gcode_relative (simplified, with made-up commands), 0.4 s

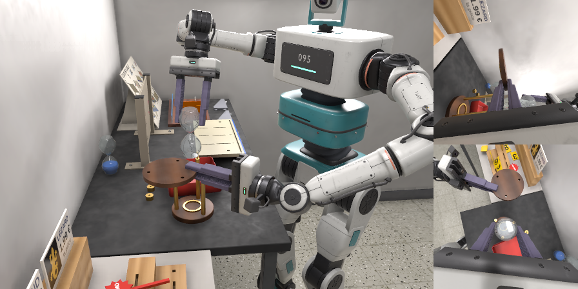R 518 -52 295, 27 21 -94, 61 -79 0, 58. L 595 84 225, 45 -89 0, 0 0 100, 10. Base. Camera 977 748 645, -51 -75 -42, -83 56 0

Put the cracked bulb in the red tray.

T1 G91 G1 X-30.4 Y-50.2 Z1.5 A0.1 B-0.2 C-12.7 S53.3
T2 G91 G1 X0.0 Y0.0 Z0.0 A0.0 B0.0 C0.0 S1.4
